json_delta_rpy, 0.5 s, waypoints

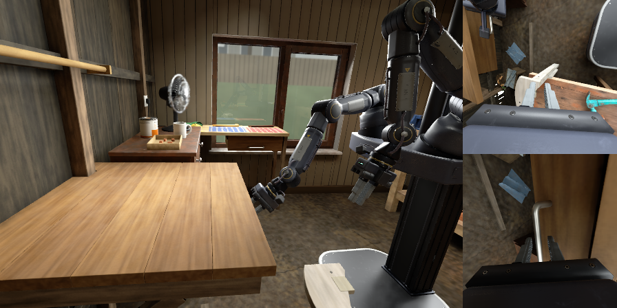R 705 8 689, 73 -3 -68, 68 -2 73, 32. L 404 206 844, 37 -1 -93, -93 3 -38, 18. Base. Camera 884 751 1156, -14 -95 -28, -99 14 4

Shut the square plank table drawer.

{"right": {"position": {"x": -40.4, "y": 2.8, "z": 34.5}, "rotation": {"roll": -0.8, "pitch": 0.3, "yaw": 0.1}, "grip": 0.53}, "left": {"position": {"x": -0.3, "y": 0.5, "z": -0.4}, "grip": 0.51}, "base": {"forward": 0.1, "left": 0.0, "turn_left": 0.0}}
